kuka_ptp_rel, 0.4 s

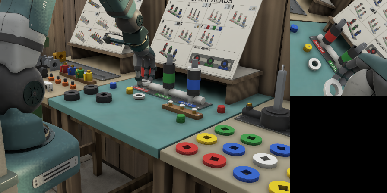R joints -4 16 118 9 0, 583 51 99, 0 0 -100, 100 7 0, 36, tips 15 20 125, 24 70 126, 6 71 125. Torso joints 526. Base. Camera -337 -580 413, 78 53 -32, 57 -82 1

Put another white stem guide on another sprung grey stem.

PTP_REL {A1 0.46, A2 5.31, A3 -17.92, A4 12.60, A5 -0.36}
GRIP(20.9)
